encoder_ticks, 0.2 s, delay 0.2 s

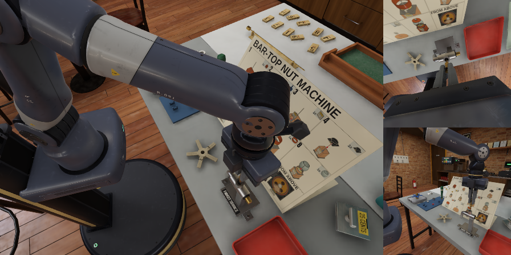R joints 28 37 72 -2 72 -44, 498 -239 196, -3 -1 -100, 28 -96 1, 7. Torso joints 475. Base. Camera 400 -405 646, 3 57 -82, 97 -20 -11
2366,2470,2869,2029,2867,1551,7,475,0,0,2048

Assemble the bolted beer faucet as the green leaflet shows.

2365,2472,2874,2029,2860,1552,0,475,0,0,2048
